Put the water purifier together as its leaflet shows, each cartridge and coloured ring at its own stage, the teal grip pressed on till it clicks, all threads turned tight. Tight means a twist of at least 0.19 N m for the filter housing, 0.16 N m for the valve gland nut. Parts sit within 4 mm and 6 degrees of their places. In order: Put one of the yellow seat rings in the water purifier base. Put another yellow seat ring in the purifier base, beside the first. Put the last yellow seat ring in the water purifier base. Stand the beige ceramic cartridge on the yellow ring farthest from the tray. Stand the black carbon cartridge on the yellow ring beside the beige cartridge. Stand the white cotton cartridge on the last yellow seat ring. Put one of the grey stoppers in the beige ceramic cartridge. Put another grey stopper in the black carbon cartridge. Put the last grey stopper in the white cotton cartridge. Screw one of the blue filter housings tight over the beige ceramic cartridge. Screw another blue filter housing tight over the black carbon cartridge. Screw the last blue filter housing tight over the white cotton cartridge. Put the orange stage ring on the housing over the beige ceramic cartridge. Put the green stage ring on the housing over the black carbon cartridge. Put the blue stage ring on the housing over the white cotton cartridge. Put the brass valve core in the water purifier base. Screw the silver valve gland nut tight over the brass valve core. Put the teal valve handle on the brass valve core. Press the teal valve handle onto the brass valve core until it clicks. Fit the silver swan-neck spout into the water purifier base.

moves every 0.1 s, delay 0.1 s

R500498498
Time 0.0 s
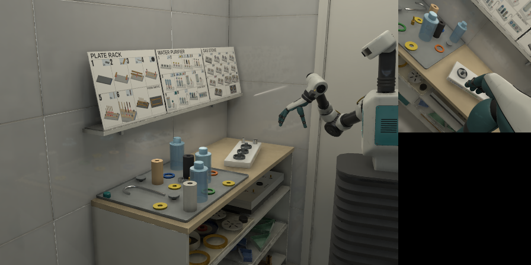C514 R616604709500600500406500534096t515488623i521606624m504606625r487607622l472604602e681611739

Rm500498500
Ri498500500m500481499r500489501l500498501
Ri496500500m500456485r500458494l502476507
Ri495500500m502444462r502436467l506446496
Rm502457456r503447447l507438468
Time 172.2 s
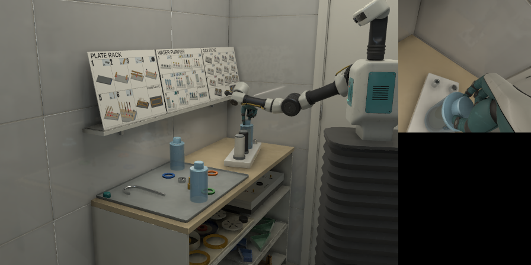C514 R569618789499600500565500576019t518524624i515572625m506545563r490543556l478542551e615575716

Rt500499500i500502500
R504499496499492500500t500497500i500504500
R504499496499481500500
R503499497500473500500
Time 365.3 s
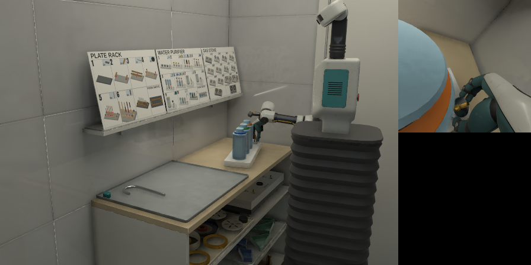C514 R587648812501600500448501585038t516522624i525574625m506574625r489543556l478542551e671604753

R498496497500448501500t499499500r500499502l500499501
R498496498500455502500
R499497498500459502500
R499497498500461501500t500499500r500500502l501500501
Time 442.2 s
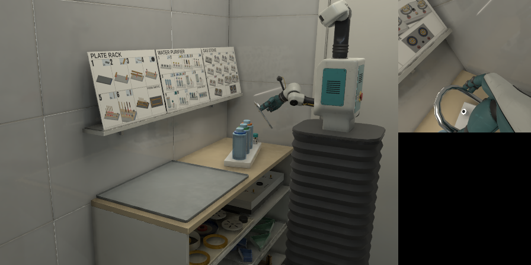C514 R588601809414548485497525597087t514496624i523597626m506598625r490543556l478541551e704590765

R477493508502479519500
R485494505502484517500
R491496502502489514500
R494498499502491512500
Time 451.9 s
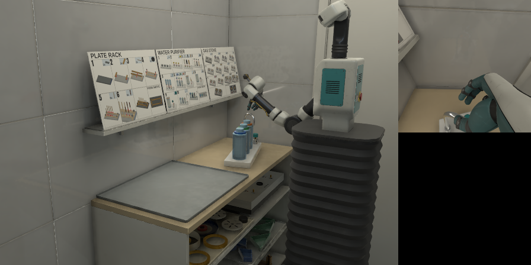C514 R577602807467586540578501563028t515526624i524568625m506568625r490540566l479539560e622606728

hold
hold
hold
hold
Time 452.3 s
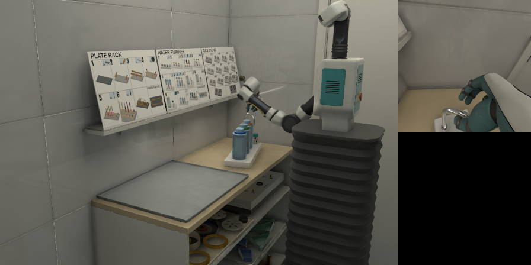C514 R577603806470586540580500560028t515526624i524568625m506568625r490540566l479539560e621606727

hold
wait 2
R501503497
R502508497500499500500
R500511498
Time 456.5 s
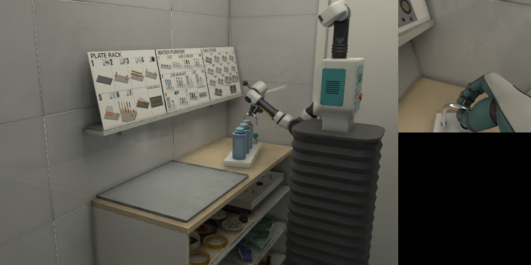C514 R579610811460589523551500586007t515536624i524558625m506557624r490541558l478541552e634612733

R505498512499469496500
R504498512499469496500
R503498513499468496500
R502498513499468497500
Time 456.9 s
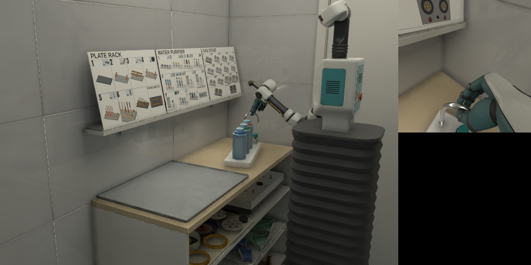C514 R580610816460591504509500600006t515536624i524558625m506557624r490541558l478541552e648612746

R500498513500468497500
R498498513500469497500
R497498513501468497500
R495497513501468497500
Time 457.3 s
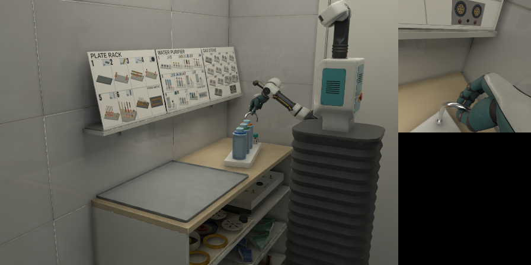C514 R580610820466593488466500594006t515537624i524558625m506557624r490541558l478541552e660606759

R494498512502468497500
R492498511502469497500
R491498510502469498500
R490497510503469498500
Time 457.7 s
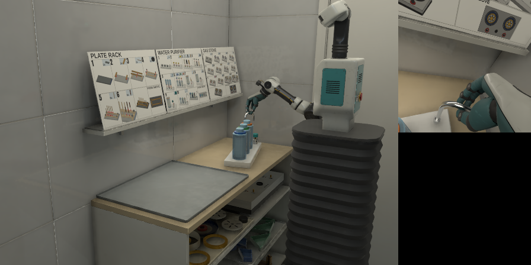C514 R578610825478595477429501571005t515537624i524557625m506557624r490541558l478541552e659597768

R489497508503469498500
R488497506503470499500
R490497503503475499500
R493498502503481499500
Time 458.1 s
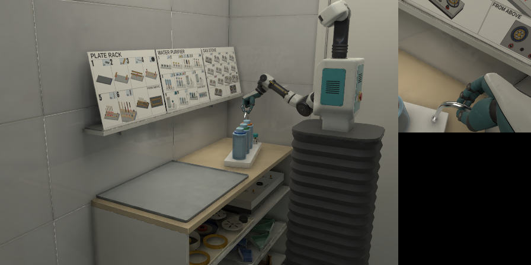C514 R573610828490596475407500538005t515538624i524557625m506557624r490541558l478541552e648588772

R496498500502489500500
Rt500504499r500501499
R501497498500499500500
hold
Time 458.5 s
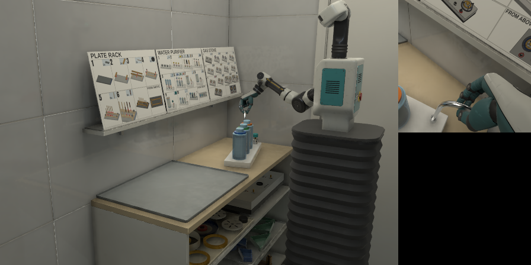C514 R572610828493597475404500528004t515538624i524557625m506557624r490542557l478541552e645586773

hold
R502498498500504500500m500499499
R503498498500507500500
R504498497500508500500
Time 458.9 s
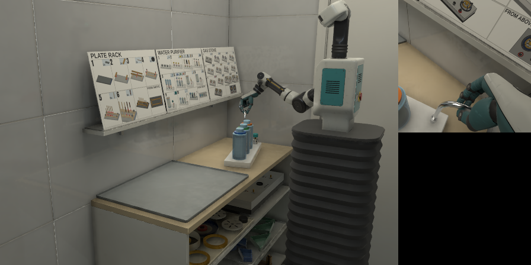C514 R573610828492596475405500532004t515538624i524556625m506557624r490542557l478541552e646587773

R504497497501507500500
hold
hold
hold
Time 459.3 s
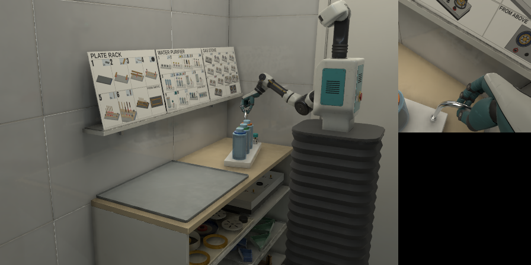C514 R574610828490597476408500538004t515538624i523556625m506557624r490542557l478541552e648589772

Rt500503500i500498500
Rt500501500i500499500
Rt500499500i500501500m500501500
Rt500497500i500503500m500504500
Rt500495500i500506500m500506500
Rt500489500i500511500m500510501r500499504l500498502
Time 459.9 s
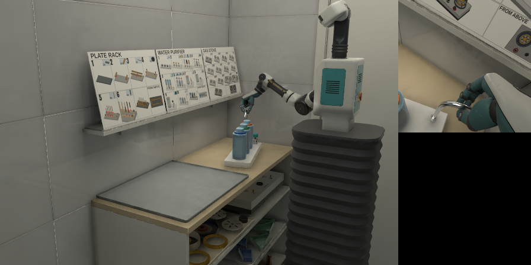C514 R574610828490597476407500538008t514536624i524558625m506559624r490542557l478541552e648589772

Rt500490500i500509500m500507501l501498503
Rm500505501l501499506
Rr500498504
Rl500500503
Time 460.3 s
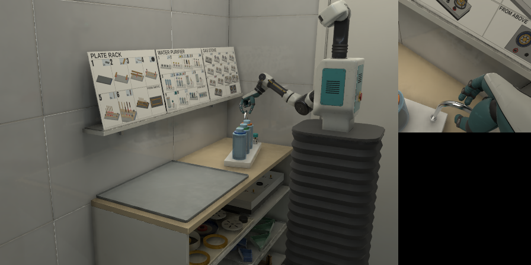C514 R574610828490597476407500538027t514526624i524568625m506568625r490541561l479539557e648589772

R500497499r500499503l500500502
R501488501r500500502
R503478502t501493500i500506500m500507500
R509470499500501501500t501489500i500511500m500511500r500501502
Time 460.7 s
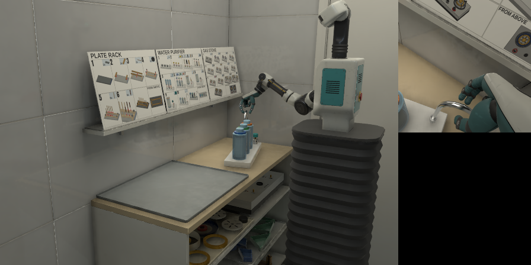C514 R574608828490597476407500538028t514526624i524568625m506568625r490540565l479539559e648587773

R515468494m500510500
R525471485
R532474477
R531482475
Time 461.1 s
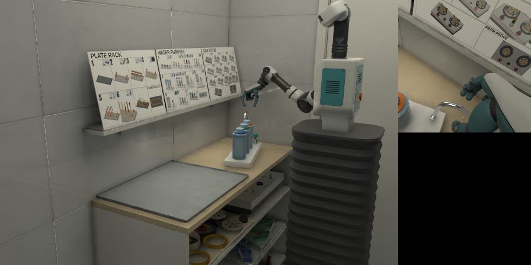C514 R581596826489597477408499539049t515515624i524579625m506579625r490540566l479539559e660587776

R523487479499499499500
R511493487
R503496494
hold
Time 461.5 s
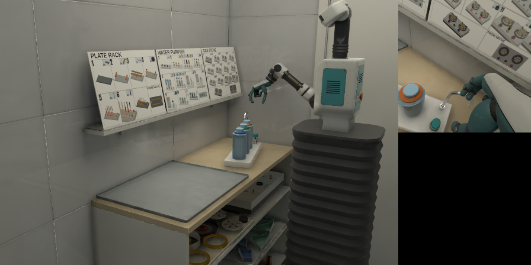C514 R589592819490597476408500538050t515515624i524579625m506579625r490540566l479539559e670585778

hold
hold
hold
hold
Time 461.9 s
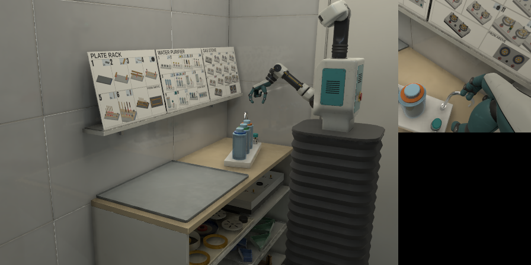C514 R589592819490597476408500538050t515515624i524579625m506579625r490540566l479539559e670585778

hold
hold
hold
hold
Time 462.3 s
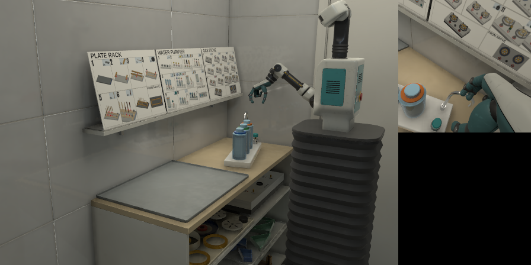C514 R589592819490597476408500538050t515515624i524579625m506579625r490540566l479539559e670585778

hold
hold
hold
hold
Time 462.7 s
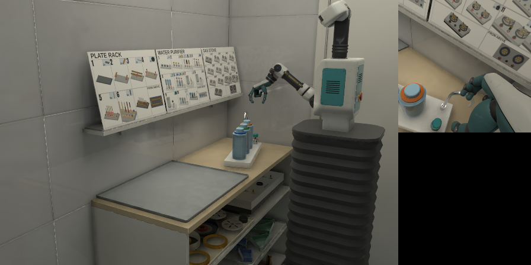C514 R589592819490597476408500538050t515515624i524579625m506579625r490540566l479539559e670585778

done
